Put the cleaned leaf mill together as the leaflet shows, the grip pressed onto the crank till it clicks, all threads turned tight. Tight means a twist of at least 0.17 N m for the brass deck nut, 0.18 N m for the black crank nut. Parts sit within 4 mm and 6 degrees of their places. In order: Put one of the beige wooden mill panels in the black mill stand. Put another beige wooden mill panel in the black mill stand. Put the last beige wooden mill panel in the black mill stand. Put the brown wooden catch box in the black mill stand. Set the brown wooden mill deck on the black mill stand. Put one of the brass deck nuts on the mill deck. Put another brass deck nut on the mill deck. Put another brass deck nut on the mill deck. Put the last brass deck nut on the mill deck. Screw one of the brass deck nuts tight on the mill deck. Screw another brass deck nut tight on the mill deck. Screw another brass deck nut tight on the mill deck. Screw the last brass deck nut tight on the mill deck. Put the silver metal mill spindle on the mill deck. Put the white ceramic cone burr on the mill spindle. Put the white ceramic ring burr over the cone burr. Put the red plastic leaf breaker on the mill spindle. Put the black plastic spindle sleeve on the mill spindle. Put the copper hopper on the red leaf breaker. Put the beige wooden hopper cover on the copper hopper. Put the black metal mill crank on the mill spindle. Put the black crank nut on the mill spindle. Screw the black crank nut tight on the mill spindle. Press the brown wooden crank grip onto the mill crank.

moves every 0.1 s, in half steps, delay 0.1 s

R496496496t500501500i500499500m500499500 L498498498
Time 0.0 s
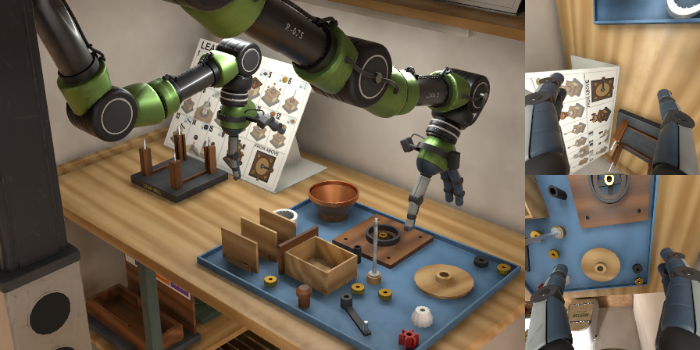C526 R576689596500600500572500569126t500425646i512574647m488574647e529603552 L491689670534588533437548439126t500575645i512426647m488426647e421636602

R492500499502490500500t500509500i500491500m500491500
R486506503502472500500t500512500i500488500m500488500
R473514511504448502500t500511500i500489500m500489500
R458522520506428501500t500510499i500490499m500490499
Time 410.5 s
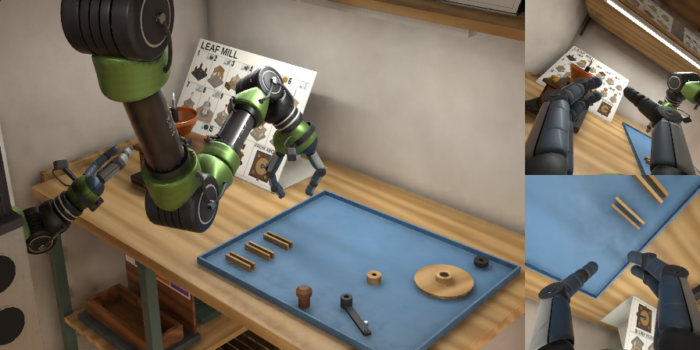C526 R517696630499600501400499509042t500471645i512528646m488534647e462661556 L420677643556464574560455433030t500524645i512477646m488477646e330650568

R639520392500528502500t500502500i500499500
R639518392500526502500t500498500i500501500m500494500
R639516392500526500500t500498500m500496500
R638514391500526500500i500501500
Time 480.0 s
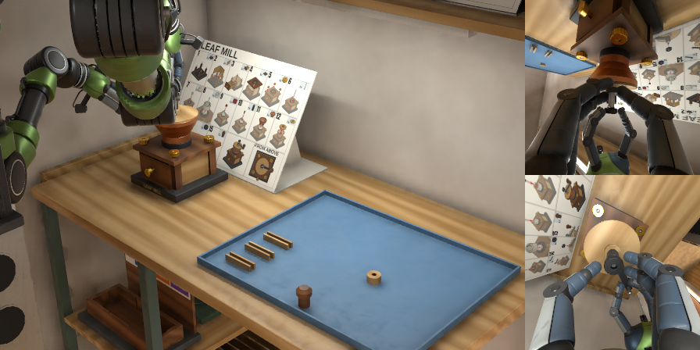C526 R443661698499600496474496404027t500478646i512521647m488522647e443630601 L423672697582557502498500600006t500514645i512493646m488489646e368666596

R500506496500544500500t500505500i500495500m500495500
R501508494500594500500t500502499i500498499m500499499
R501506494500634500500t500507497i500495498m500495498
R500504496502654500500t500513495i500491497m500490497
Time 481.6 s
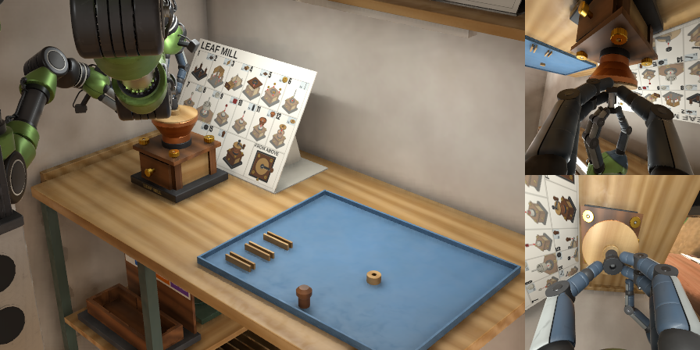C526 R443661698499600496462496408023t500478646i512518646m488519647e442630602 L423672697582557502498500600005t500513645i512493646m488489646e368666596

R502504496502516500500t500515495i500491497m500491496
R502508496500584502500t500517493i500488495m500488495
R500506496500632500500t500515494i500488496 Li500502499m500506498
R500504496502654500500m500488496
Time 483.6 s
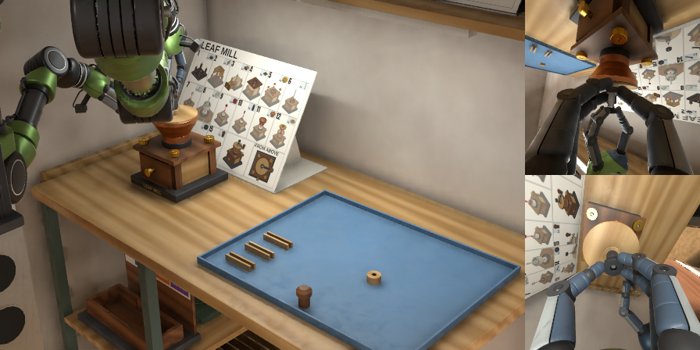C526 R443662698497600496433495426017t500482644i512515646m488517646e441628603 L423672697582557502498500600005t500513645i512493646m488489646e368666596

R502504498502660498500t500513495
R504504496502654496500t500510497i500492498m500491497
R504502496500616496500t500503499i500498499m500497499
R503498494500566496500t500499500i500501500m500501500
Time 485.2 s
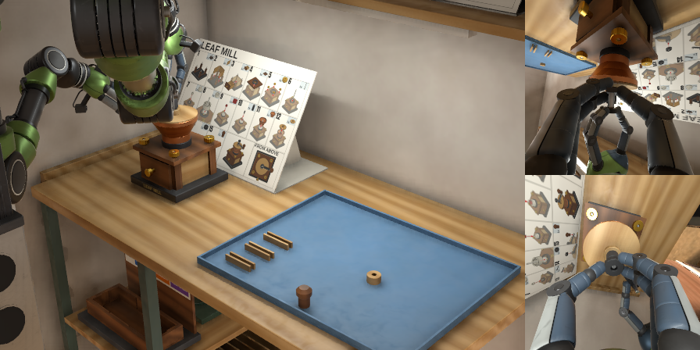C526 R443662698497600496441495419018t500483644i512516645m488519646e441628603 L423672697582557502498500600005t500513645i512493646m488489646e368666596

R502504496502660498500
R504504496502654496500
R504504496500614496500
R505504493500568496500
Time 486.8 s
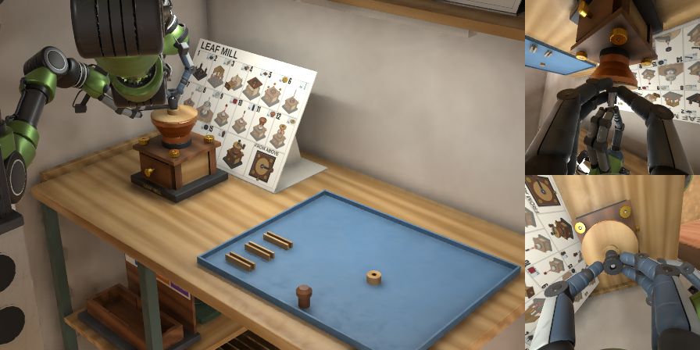C526 R443661698497600496431495428021t500480645i512518646m488520646e440626604 L423672697582557502498500600005t500513645i512492646m488490646e368666596

R502498500504386498500t500515494i500490496m500488496
R502500500504438500500i500491497
R502504498502516500500t500513495i500490497m500488497
R502506496502584500500
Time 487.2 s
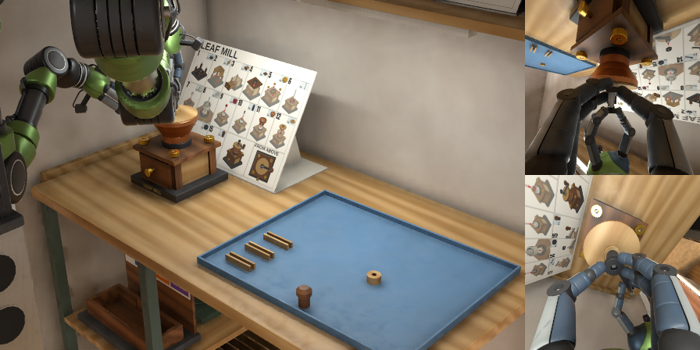C526 R443661699499600496468496405017t500483644i512516645m488518646e443630601 L423672697582557502498500600005t500513645i512492646m488490646e368666596

R501506494500632500500
R502506496502654500500i500491497
R502506496502662498500
R504504498502654496500t500510497i500493498m500492498
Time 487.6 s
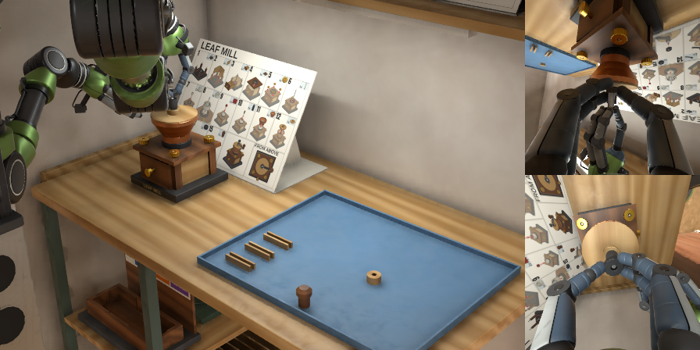C526 R443662698495600498413495450017t500483644i512515645m488518646e439622606 L422672697582557502498500600005t500513645i512492646m488490646e368666596

R504502496500616496500t500503499i500498499m500497499
R503498494500564496500t500499500i500501500m500501500
R503498494500486496500t500498500i500502500m500502500
R502494496500418498500t500497500i500503500m500503500
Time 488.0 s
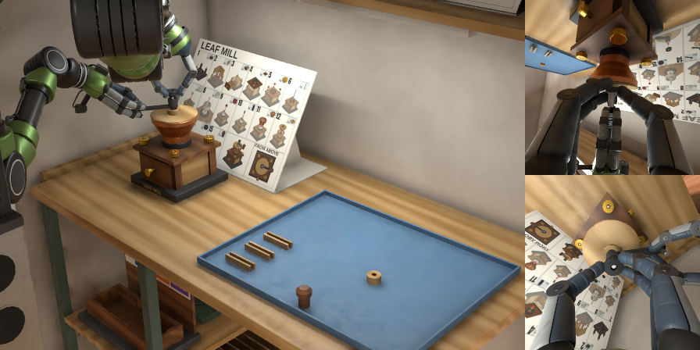C526 R443662698496600500400496492020t500481644i512517646m488520646e438613611 L423672697582557502498500600005t500513645i512492646m488490646e368666596

R500494496500370498500t500496500i500504500m500503500
R500494496500348498500t500497501i500498501m500501500
R502494496502342498500t500502500i500499500m500497499
R502496498502350498500t500509498i500494499m500492498
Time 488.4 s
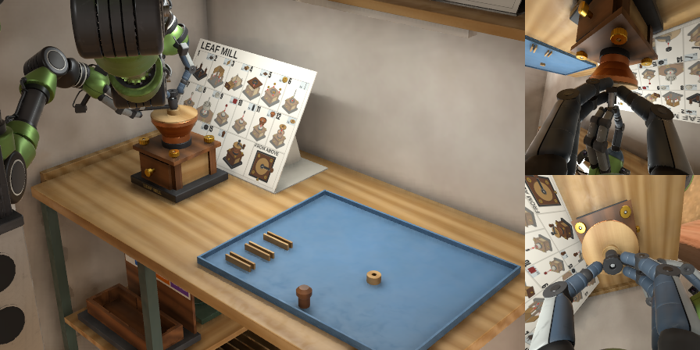C526 R443661698497600496431495428025t500478645i512518646m488521646e440626604 L423672697582557502498500600005t500513645i512492646m488490646e368666596

R502498500504386500500t500515495i500490497m500488497
R502502500504438500500t500498501i500501501m500502501
R502504498502516500500t500502500i500498500m500498500
R502508496500584500500t500509497i500493498m500493498
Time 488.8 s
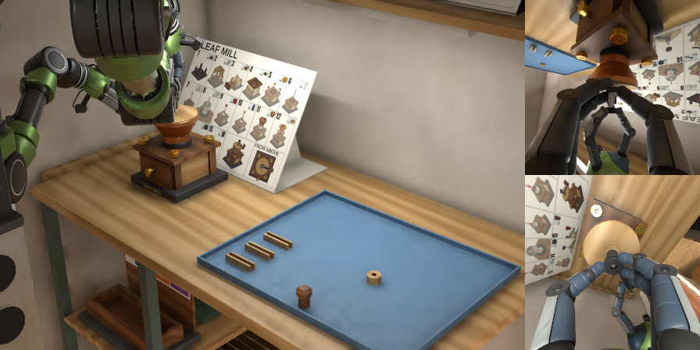C526 R443661698499600496468496405021t500480645i512517646m488519646e443630601 L423672697582557502498500600005t500513645i512492646m488490646e368666596

R502506496500632500500t500514494i500490496m500489496
R502504496502654500500t500512495
R502502496502660498500t500513495i500490496m500488496
R504500496502654496500t500509497i500492497m500491497
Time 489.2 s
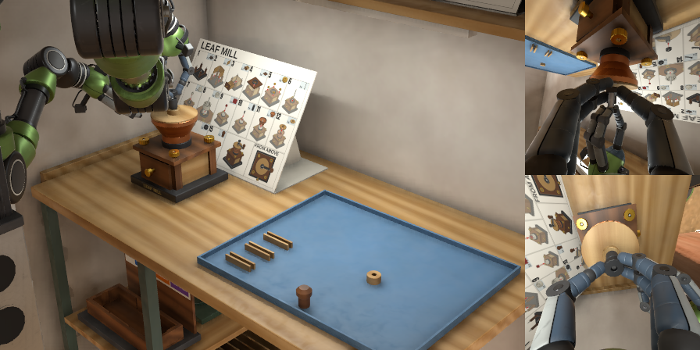C526 R443662698495600498413495451017t500483643i512515645m488518646e439622606 L422672697582557502498500600005t500513645i512492646m488490646e368666596

R504498496500616496500t500503499i500497499m500497499
R504496496500564496500t500499500i500501500m500501500
R502494496500486498500t500498500i500502500m500502500
R502492496500416498500t500497500i500503500m500503500
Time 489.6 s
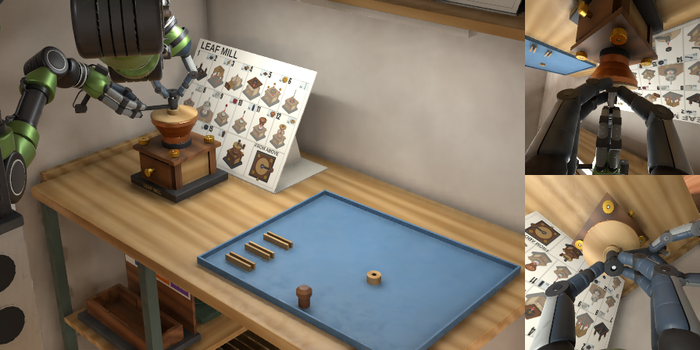C526 R443662698496600500400496493021t500481644i512517645m488520646e438613611 L423672697582557502498500600005t500513645i512492646m488490646e368666596

R500492496500370500500t500497500i500503500m500503500
R502492496500348498500t500496502i500498501m500497501
R502494498502342498500t500496502i500498501m500497501
R502496500504348498500i500497501m500496500
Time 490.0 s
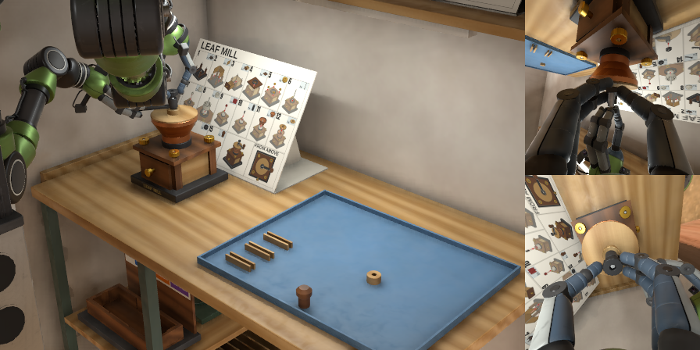C526 R443661698497600495439495421026t500476645i512517646m488519647e440626604 L423672697582557502498500600005t500513645i512492646m488490646e368666596

R502498500504386500500t500501500i500501500m500499500
R502500500504438500500t500508498i500496499m500495499
R502504498502516500500t500504500i500499500m500497500
R502508496500584500500t500501500
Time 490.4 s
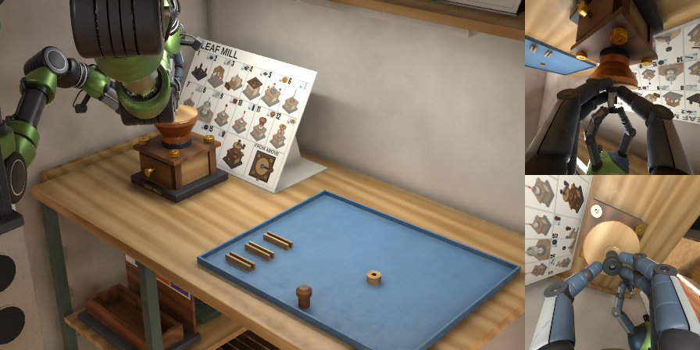C526 R443662699499600496468496405021t500479645i512516646m488517646e443630601 L423672697582557502498500600005t500513645i512492646m488490646e368666596

R501506494500632500500t500504499i500496499m500496499
R500504496502654500500t500511496i500492497m500491497
R502498498502660498500t500515494i500489496m500488495
R504496498502652496500t500510496i500493497m500490496
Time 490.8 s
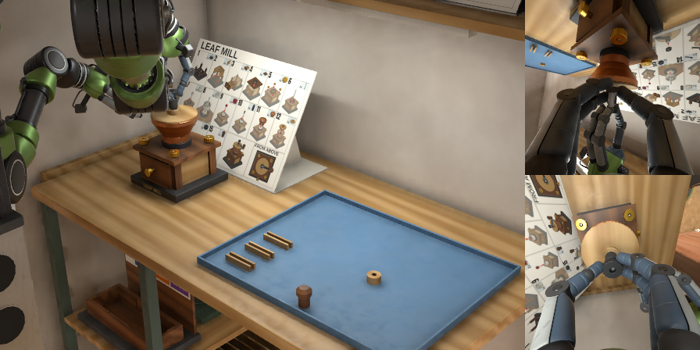C526 R443663698495600497413494451018t500481644i512514646m488517647e439622606 L423672697582557502498500600005t500513645i512492646m488490646e368666596

R504494496502614496500t500502499i500498499m500497499
R504490496502562496500t500497501i500502501m500501501
R504488496500484498500t500496501i500503500m500502500
R502488498500416498500t500495501i500504500m500503500 Lt500495498m500506497
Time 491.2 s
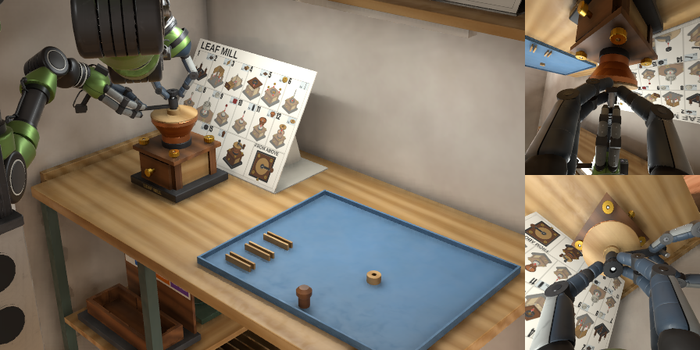C526 R443662698496600500400496493022t500479645i512516646m488520647e438614611 L423672697582557502498500600005t500513645i512492646m488490646e368666596

R500492498500368500500t500495500i500504500m500504499 Lt500496499i500502500m500506498
R500494498500346500500t500503501i500501501m500496500
R502496498502342500500i500501501 Lt500495498i500504498m500503499
R502496500504348498500m500495500
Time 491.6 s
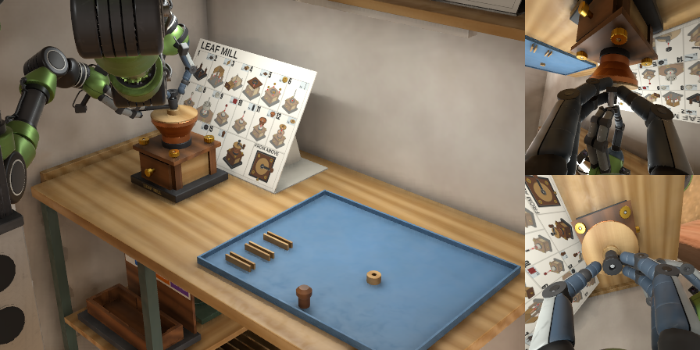C526 R443661698497600496431494428024t500478646i512519647m488519647e440626604 L423672697582557502498500600005t500513645i512492647m488491645e368666596

R502498500504386498500t500505500m500497500
R502500500504438500500t500506497i500495498m500495498
R502504498502516500500t500511495i500490497m500490496
R502508496502584500500t500515493i500486495m500486494
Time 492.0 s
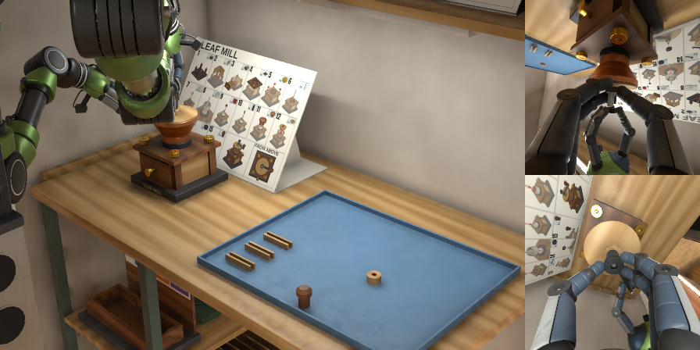C526 R443662699499600496468496405020t500481645i512518646m488517647e443630601 L423672697582557502498500600005t500513645i512492646m488490645e368666596

R501506494502632500500t500509497i500491498m500490497
R502506496502654500500t500510497m500490497 Lt500494498i500505498m500504499
R502504496502660498500t500511496i500491497m500489496 Lt500495499i500504499m500503500
R504504496500652496500t500513495i500489496m500488495
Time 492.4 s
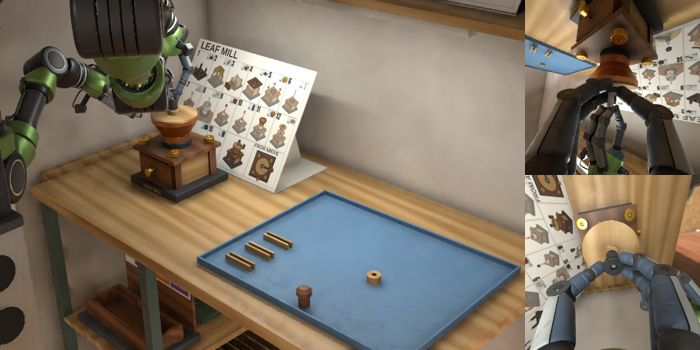C526 R443662698495600498413495451019t500481645i512517646m488517646e439622606 L422672697582557502498500600005t500513645i512492646m488491645e368666596

R504504496500612496500t500514495m500487495 Lt500495498
R503502494500568496500 Lm500503499
hold
hold
